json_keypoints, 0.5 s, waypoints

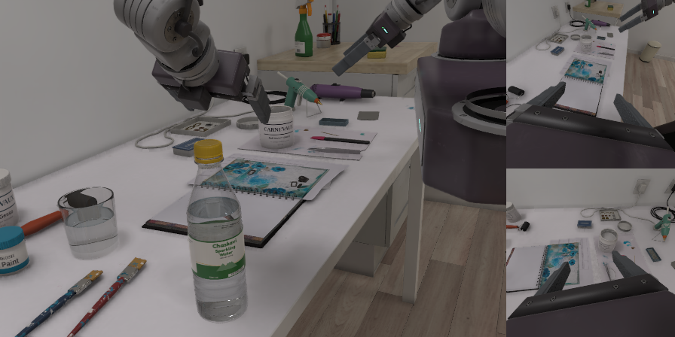R 301 -475 260, 74 -22 -64, -13 -97 18, 95. L 431 -22 259, 4 -81 -58, -99 5 -14, 110. Camera 183 661 425, 28 -90 -35, -96 -28 -5
{"right": {"points": [212.6, -449.1, 336.7, 308.4, -419.0, 249.5, 293.5, -531.2, 270.3]}, "left": {"points": [426.4, 75.5, 328.4, 366.7, -18.9, 249.9, 495.4, -25.3, 267.6]}}

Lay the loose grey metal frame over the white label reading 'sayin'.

{"right": {"points": [259.0, -402.2, 289.9, 343.4, -366.1, 201.4, 343.9, -451.9, 208.8]}, "left": {"points": [426.7, 75.5, 328.3, 367.1, -18.9, 249.7, 495.7, -25.3, 267.6]}}
